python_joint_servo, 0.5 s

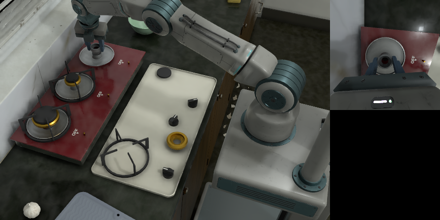R joints 9 69 -15 45 5 63 -117, 750 -209 108, 3 -17 -98, -98 -19 0, 41. Torso joints 596. Camera 100 828 1067, 22 -64 -74, -94 -34 1
arm.servo_j([0.149, 1.204, -0.259, 0.786, 0.088, 1.091, -2.035])
arm.gripper.move(0.041)
torso.move(0.596)

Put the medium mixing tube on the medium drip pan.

arm.servo_j([0.150, 1.220, -0.256, 0.785, 0.088, 1.075, -2.032])
arm.gripper.move(0.031)
